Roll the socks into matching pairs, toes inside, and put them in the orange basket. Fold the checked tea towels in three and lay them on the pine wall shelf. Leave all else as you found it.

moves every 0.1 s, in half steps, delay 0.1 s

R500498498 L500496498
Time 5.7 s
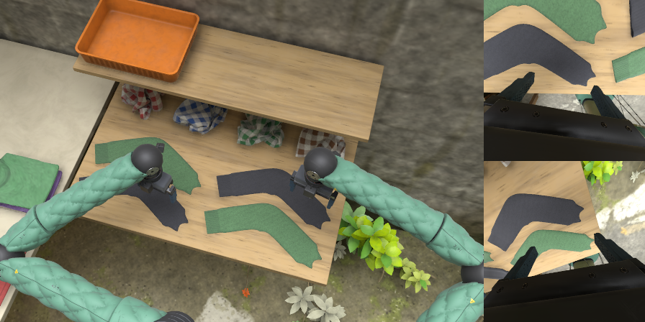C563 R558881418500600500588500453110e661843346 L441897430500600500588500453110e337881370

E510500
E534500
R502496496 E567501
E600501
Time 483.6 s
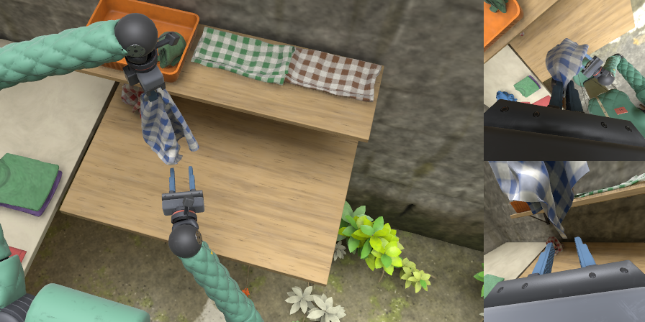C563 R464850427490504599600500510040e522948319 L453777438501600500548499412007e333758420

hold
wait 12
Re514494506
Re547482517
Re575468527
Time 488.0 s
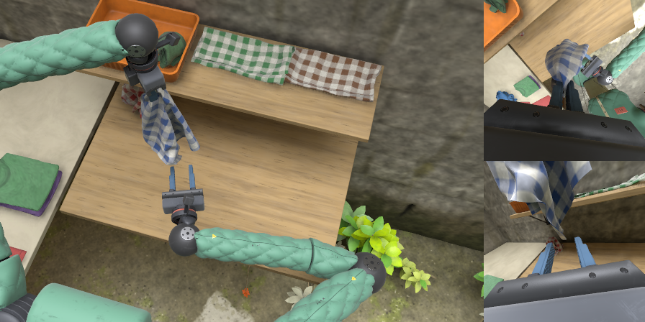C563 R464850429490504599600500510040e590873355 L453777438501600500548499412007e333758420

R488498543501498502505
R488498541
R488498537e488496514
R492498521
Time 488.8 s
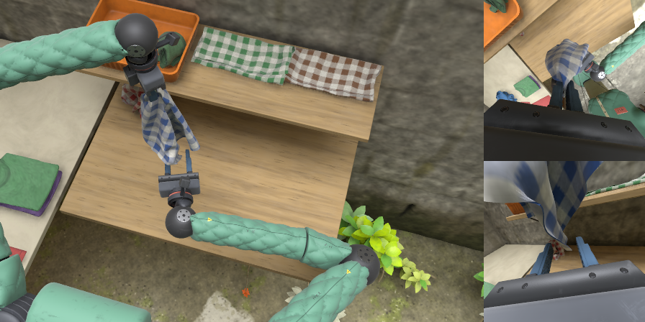C563 R461851441490503599599501510045e586871360 L453777438501600500548499412007e333758420

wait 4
R501498502500500500494
R500498508500500500489
R500498508
R502496506
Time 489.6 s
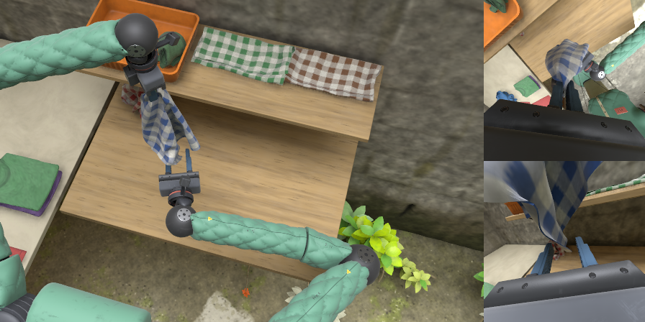C563 R461851442490504599599501510034e586871360 L453777438501600500548499412007e333758420

hold
hold
R499498496500500500491
hold
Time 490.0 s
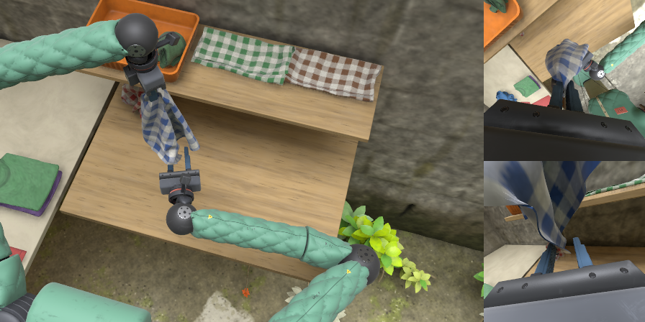C563 R461851443490504599599501510034e586871360 L453777438501600500548499412007e333758420

R499498498500500500492
hold
R501496498500500500492
hold
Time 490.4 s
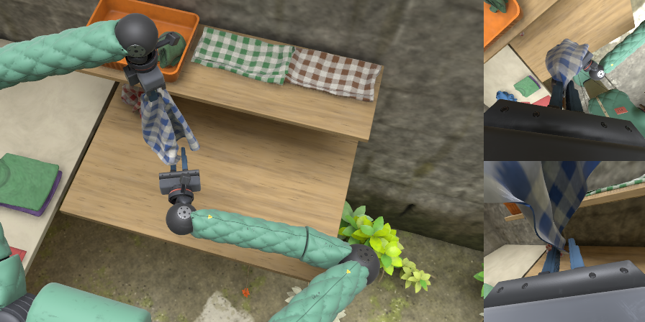C563 R461851443490504599599500510017e586871360 L453777438501600500548499412007e333758420

hold
R499498496502500499495
R499498496502500499495
hold
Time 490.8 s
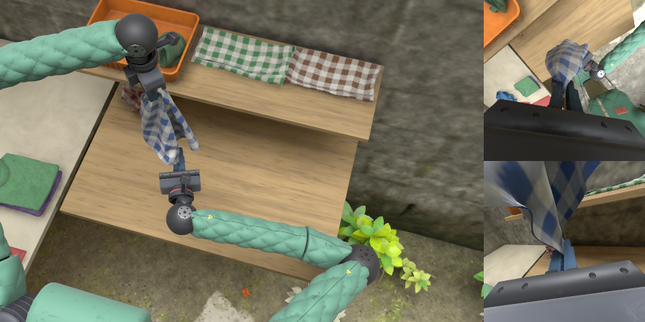C563 R461851443490503599599500510002e586871360 L453777438501600500548499412007e333758420

hold
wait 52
R516492491496498495500 L499500498
R533488486493494490500e546458471 L498502499
R554480477488490483500e571430451 L496504499499500498500
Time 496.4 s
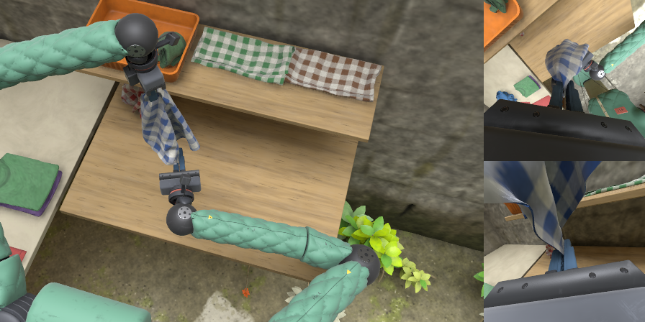C563 R462851442489504599599499511002e587870359 L453777438501600500548499412007e333758420

R567476471483486478500e584416433 L496506499499500496500
R570472470482484476500e585408422 L494508500498500494500
R569472473482484476500e578404420 L494508500498500494500
R566470476482484474500e570402420 L492508502
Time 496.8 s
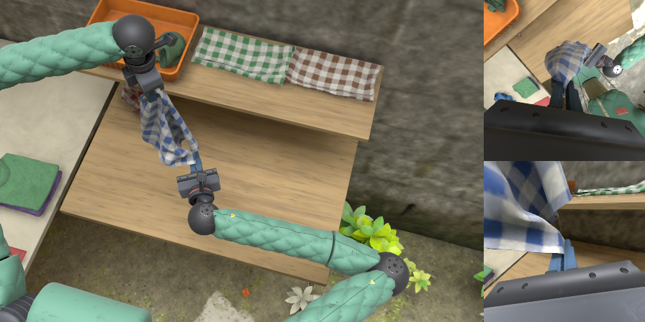C563 R474847437482516597597487520002e603854348 L452779439503600499548498412007e331760420

R562470477482484474500e558408422 L492508502499500496500
R558468478482484476500e548410425 L492508502498500494500
R556462479482484476500e537412430 L490508503498500494500
R552460480480484475500 L490508501499500496500
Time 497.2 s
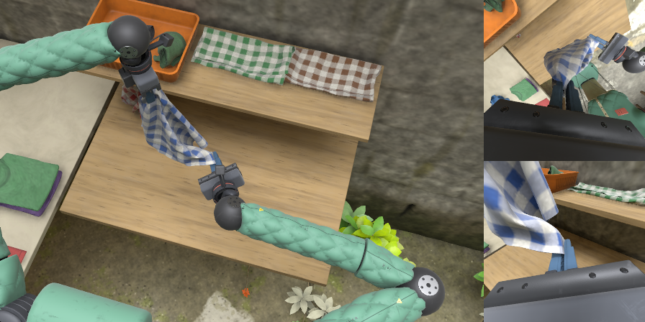C563 R488841433475532591590473534002e615834331 L450781440506600498548495412007e328763421

R550456480480484475500 L490508501499500496500
R547450483482484474500 L490508503498500494500
R543450483482484476500 L490508503
R539446484482484476500 L490508503501500496500
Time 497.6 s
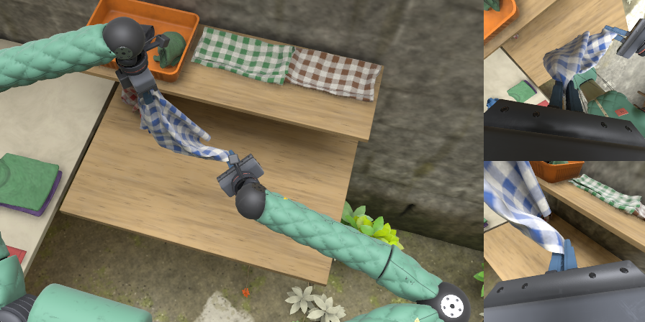C563 R499832429472548583579463548002e621817318 L449784440509600497548493412007e325766421

R535442485482484474500 L490508503501500496500
R533438486482484474500 L490508503498500494500
R529436487482486474500e494448500 L490508501498500494500
R524434489482486474500 L490510501498500494500
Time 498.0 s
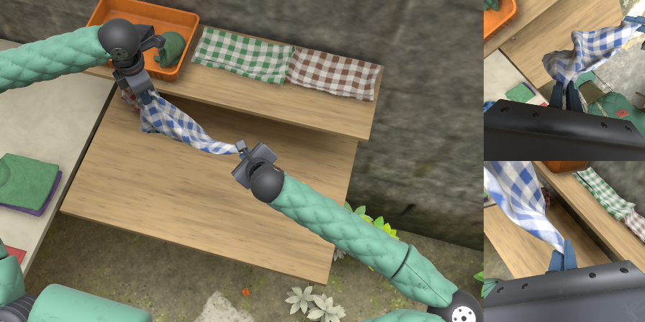C563 R508821426473563573566456562002e622806311 L448786441513599496548491413007e322769421

R515430489482484474500 L488508502
R508430491482484476500 L489508504499500496500
R503430495482484476500 L490508503498500494500
R501428496482484474500e472444544 L490508503
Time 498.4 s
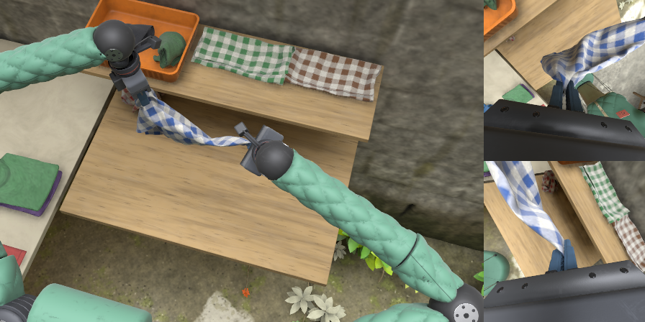C563 R512807424478576561550455574002e619795314 L446788442516599495547488413007e319771421

R498430494482486476500e469444543 L490508503499500496500
R500440494485488479500e474456537 L492506500499500496500
R501454496489492485500e480468529 L494504500
R499474498e487484521
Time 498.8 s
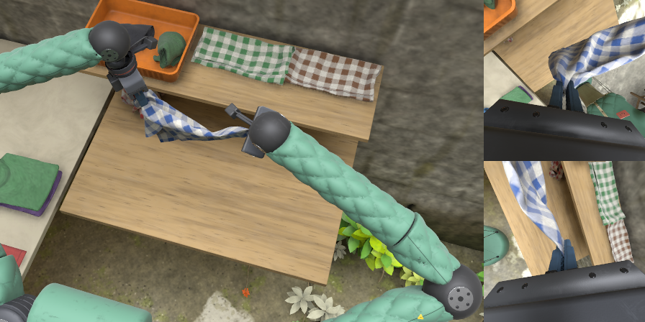C563 R513794424486586549534457584002e614784320 L445790443519598494547486413007e317774421

R499490498
hold
hold
hold
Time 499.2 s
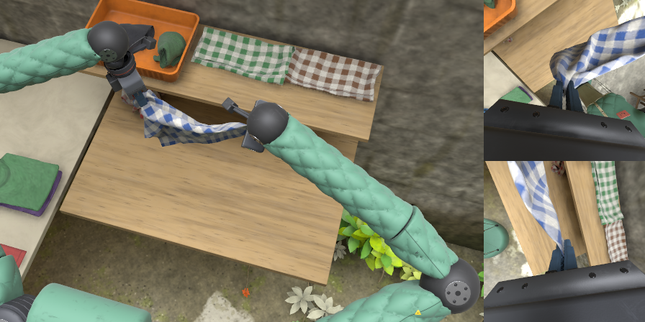C563 R513790424488587547531458585002e612781322 L444791443519598494547486413007e316774421

hold
hold
R497498497
hold
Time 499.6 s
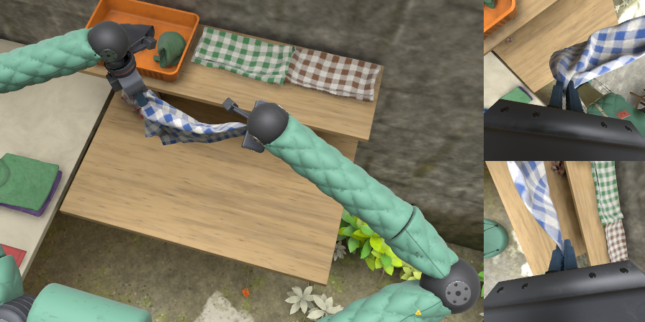C563 R513791424488587547531458585002e612781322 L445791443519598494547486413007e316774421

hold
hold
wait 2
R496496501 L499512498503502497500
R495496506 L501528498508502493500e490518503
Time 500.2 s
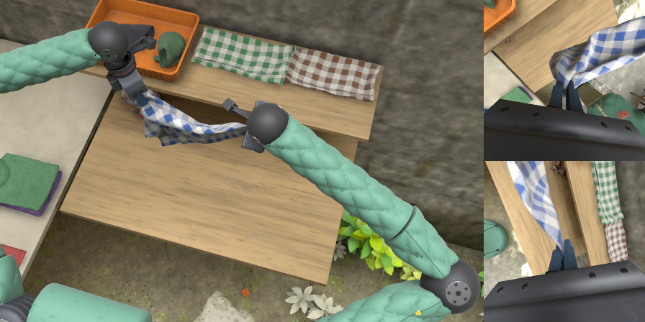C563 R513791424488587547532458585002e612781322 L445791443519598494547486413007e316774421

R495498510 L504544499512502490500e486524502
R493498512 L506556500515504489500e485532505
R490496516 L511566501517504488500e486542508
R490496516 L515566500517504488500e488540508
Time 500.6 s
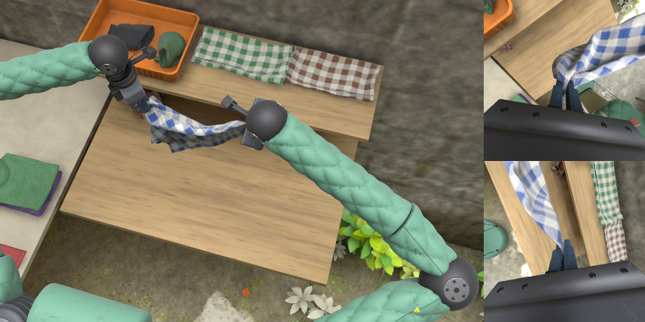C563 R512791425488587547532458585002e611781324 L446798444524597500545489411007e312778420

R491496517 L518566499517504488500e490536507
R489496518 L520566498517504487500
R487496519498500499500 L525568499514504485500
R485498519495500497500 L529576498512504484500
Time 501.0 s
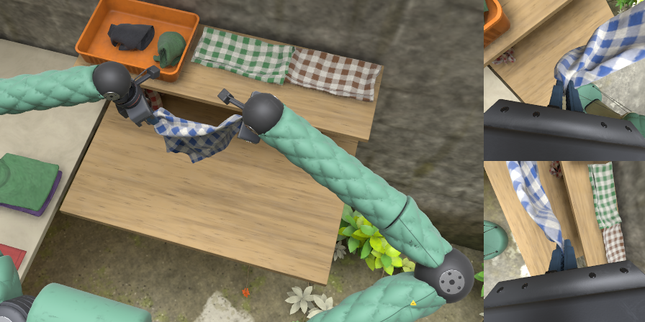C563 R510790430488587547532458585002e609780327 L450814444533594513541498409007e309785421

R484498522493502496500 L537582499511504480500e503554516
R480498523490502495500 L544582499510504478500e505554517
R481496520490504495500 L542570500510504478500e505552515
R484496515491504497500 L537558497508504479506e502548512
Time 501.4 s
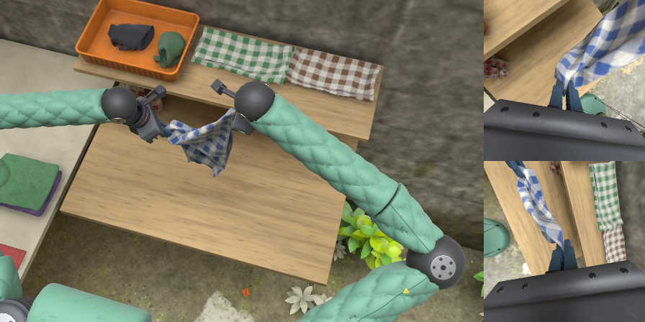C563 R507791435491590542531462587002e605777334 L457831444545587519538500408007e308795423

R492496509493504498500 L520532498505502484500e498538507
R497496503 L509510495505500488515
R499496498500502500500 L501498496504500493500
R499498496501504502500 L501498496503500495513
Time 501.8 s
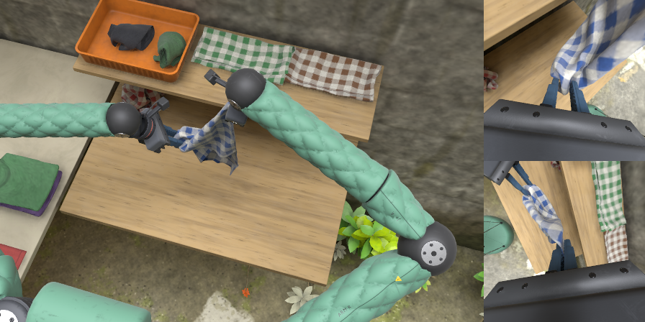C563 R505791438494592538533466588002e601774339 L462840445555581522537500407022e307802424

R499496498 L499498496
R500498500499504502500 L496500495501500498500
R501498502499514504500 L494500494501500496500
R498498501498526507500 L491498492503498495500
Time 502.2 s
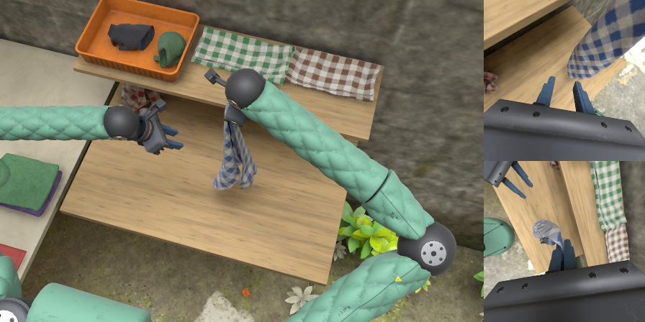C563 R505791438493592538535467588002e601774339 L462840444557579523537500407035e305803423

R496496501499530509500 L488496489502498493500
R498496501499532509500 L485498486502498493503
R499496502499532509500e488490510 L482498482503498495500
R499496502499534509500 L483498480503498495500
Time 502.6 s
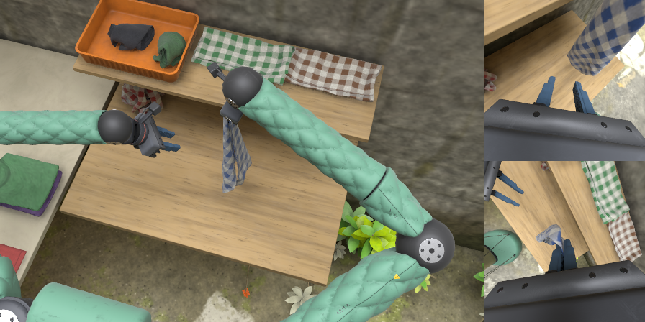C563 R504791439495593538551470580002e600773340 L460840443560576524538500407035e301805421

R501496502499534509500 L483498478502498493500
R501498502499532509500 L481498479502500493500
R499498502499532509500 L483498478503500495500
R499496502499532509500 L485500477503498495500
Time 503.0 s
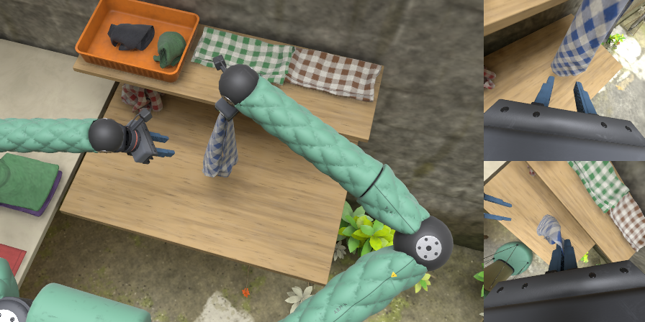C563 R504791440499593537573476564002e598771341 L456840439563573527539500408038e295808417

R501496502499532509500 L489500478502498493500
R501496502499532509500e487492512 L493500477504498493500e489506491
R500496500499534509500 L495500478503496495500
R502496499500536508500 L497500478503496495500
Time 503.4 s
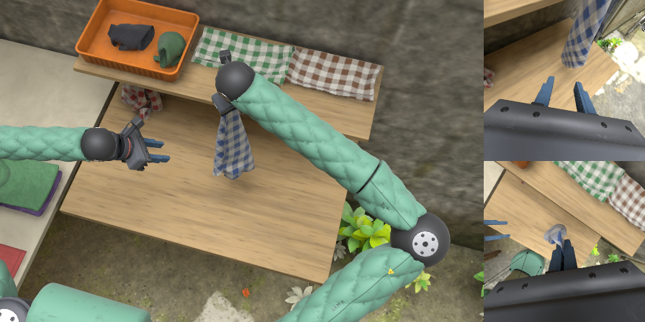C563 R504791441502594535587482545002e596769342 L453841435566569529540500408038e291809414

R502498501502536508500 L499504477503496495500
R502498501503534510500 L503504476503496495500
R500498500501536510500e492494509 L506504477501494498500
R502498499501536510500 L506504477501494498500
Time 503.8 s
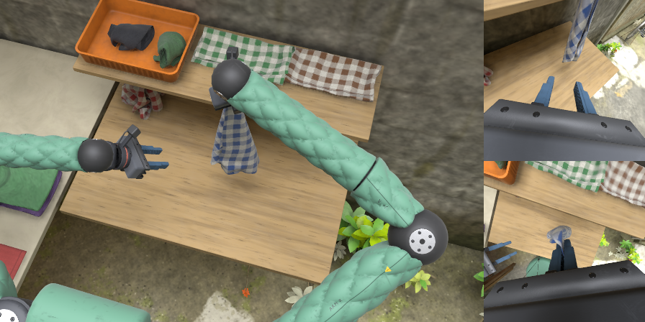C563 R504790442505593535597487520002e595767343 L452842430568566532543500410038e290810413

R502496499500536508500 L507506475503494495500
R502496499500536508500 L507508475503496495500
R501496498501536510500 L511510474503496495500
R501498498503534510500e492496509 L511508476503494497500
